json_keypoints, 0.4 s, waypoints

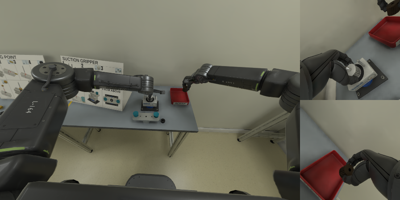R 647 -211 101, 0 0 -100, 99 15 0, 27, tips 12 18 104, 20 58 105, 5 58 105, -9 36 47, -18 35 43. L 560 25 94, 0 0 -100, -100 0 0, 31, tips 13 -16 105, 20 -60 105, 5 -59 106, -9 -36 47, -18 -35 42. Base. Head 3 49. Camera 133 3 553, 66 3 -75, 5 -100 0
{"right": {"points": [646.3, -210.5, 221.2, 623.2, -214.1, 101.2, 669.9, -207.0, 101.2], "thumb": [11.6, 18.0, 103.9], "index": [20.2, 57.8, 105.2], "middle": [5.2, 57.8, 105.4], "ring": [-8.8, 36.0, 47.3], "little": [-18.1, 34.7, 42.9]}, "left": {"points": [559.8, 25.2, 213.8, 534.6, 25.1, 93.7, 586.0, 25.1, 93.9], "thumb": [12.6, -15.6, 104.7], "index": [20.3, -59.9, 105.3], "middle": [5.2, -59.3, 105.7], "ring": [-8.8, -36.4, 46.9], "little": [-18.5, -35.4, 42.4]}, "base": [0.0, 0.0, 0.000], "head": [0.050, 0.850]}

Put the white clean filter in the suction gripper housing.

{"right": {"points": [646.0, -210.5, 221.5, 630.2, -213.1, 101.5, 662.3, -208.3, 101.6], "thumb": [13.6, 32.0, 100.9], "index": [19.1, 50.2, 103.3], "middle": [5.2, 49.8, 102.4], "ring": [-9.0, 36.2, 47.2], "little": [-17.8, 34.7, 42.8]}, "left": {"points": [559.0, 25.5, 236.8, 520.5, 25.5, 116.6, 598.8, 25.3, 117.0], "thumb": [12.5, -2.1, 104.7], "index": [20.4, -75.8, 105.3], "middle": [5.2, -76.1, 105.8], "ring": [-8.8, -34.4, 53.0], "little": [-17.5, -33.4, 47.6]}, "base": [0.1, 0.0, 0.000], "head": [0.051, 0.850]}
